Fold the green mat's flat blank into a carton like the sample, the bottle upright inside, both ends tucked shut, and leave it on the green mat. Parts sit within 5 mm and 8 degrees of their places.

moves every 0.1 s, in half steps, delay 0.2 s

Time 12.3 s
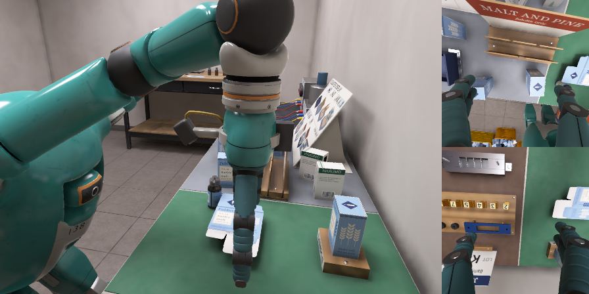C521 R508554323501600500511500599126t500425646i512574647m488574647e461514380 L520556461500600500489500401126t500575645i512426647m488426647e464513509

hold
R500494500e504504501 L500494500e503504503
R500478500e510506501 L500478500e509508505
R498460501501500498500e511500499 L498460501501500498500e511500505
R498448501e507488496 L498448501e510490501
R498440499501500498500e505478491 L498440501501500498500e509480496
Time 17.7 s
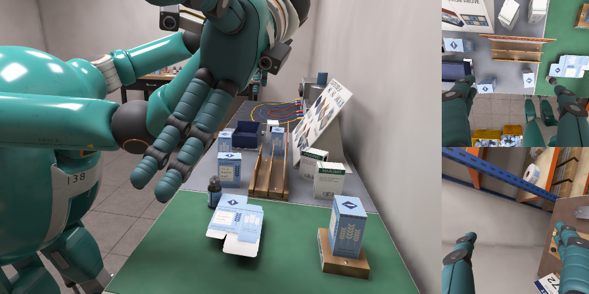C521 R491510293456528415477588541126t500425646i512574647m488574647e464538370 L526532457500600501479500402126t500575645i512426647m488426647e477502506

R546474563440494557500e478584489
R553480584434498562500e472588488
R553484605427504564500e466588480
R541484618422514561500
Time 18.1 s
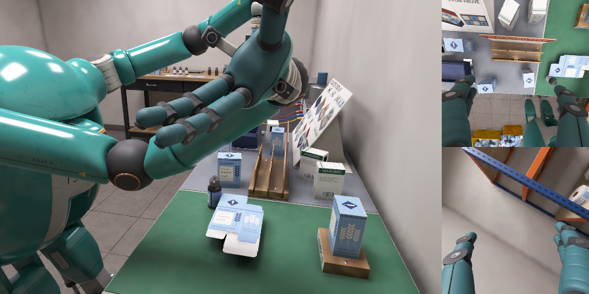C521 R500502305462470413439579499126t500425646i512574647m488574647e460555369 L526532457500600501479500402126t500575645i512426647m488426647e477502506

R526484618419524549500
R512486610422532533500e477546452
R503488599423536521500e482530449
R500494592423538515500e485520444
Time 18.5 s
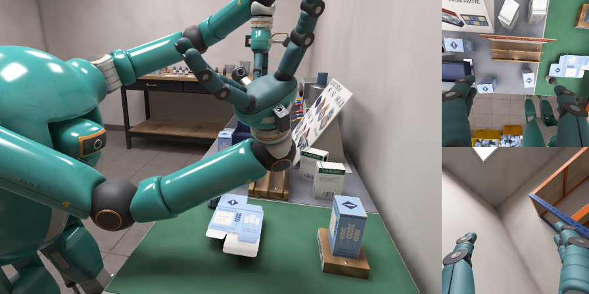C521 R509498332478415452411538475126t500425646i512574647m488574647e453572363 L526532457500600500479500402126t500575645i512426647m488426647e477502506

R502504588422540509500e488514440
R507520583423540507500e489508438
R514536581424538505500e489504436
R518548580422536502500e491496437
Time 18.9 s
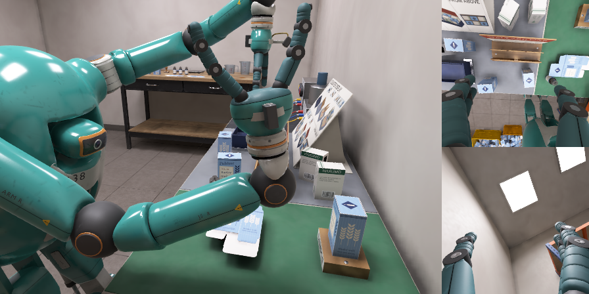C521 R510498354483402512402515487126t500425646i512574647m488574647e449578352 L526532457500600500479500402126t500575645i512426647m488426647e477502506

R523564579420532502500e492494441
R525574584416526501500e496484443
R523584600410516501500e505470447
R509584619406500502500e518454459
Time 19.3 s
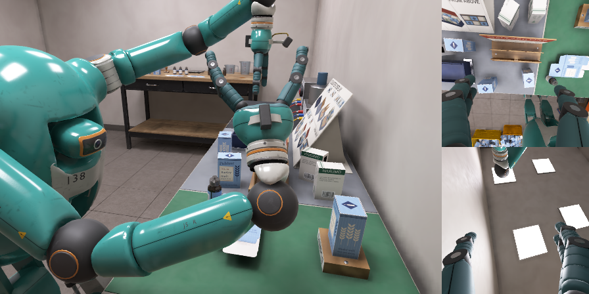C521 R515512374496426567401510505126t500425646i512574647m488574647e447578340 L526532457500600500479500402126t500575645i512426647m488426647e477502506

R492574629412488503500e530440475
R476560624424480505500e534434489
R466552611434478506500e535432500
R462552593438480507500e532434505
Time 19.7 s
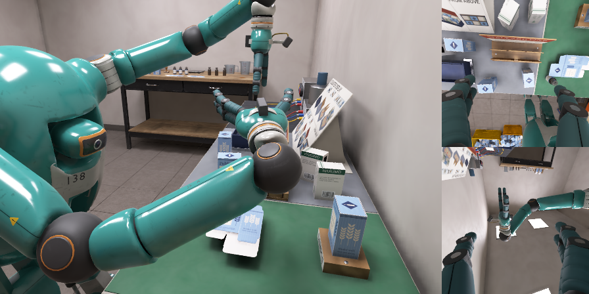C521 R516531401495482598400509496126t500425646i512574647m488574647e450570331 L526532457500600501479500402126t500575645i512426647m488426647e477502506

R463556577440484507500e529434506
R466560559440490505500e525436507
R472564540443494504500e521438508
R477564522443496504500e519438508
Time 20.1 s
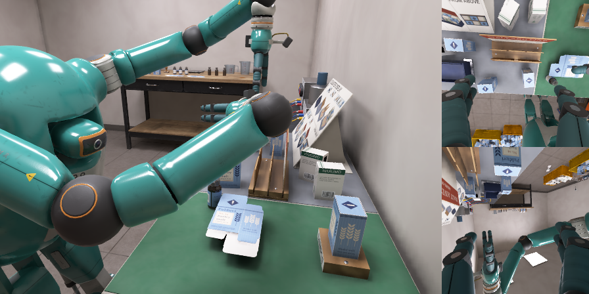C521 R508544420481527594402497481126t500425646i512574647m488574647e457556332 L526532457500600501479500402126t500575645i512426647m488426647e477502506

R483566510445500503500e516442509
R490562497448502499500e512444508
R496554484451506498500e510444507
R499554475452508499500e508448507
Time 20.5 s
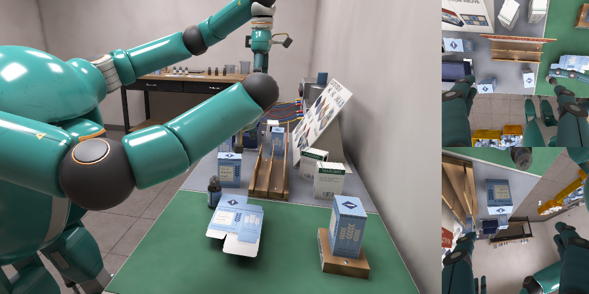C521 R504558424478559578402487482126t500425646i512574647m488574647e461543334 L526532457500600501479500402126t500575645i512426647m488426647e477502506

R503548468455508497500e507450506
R509542461458510494500e505454506
R510534457460512493500e503456505
R511528455462512493500e500458506
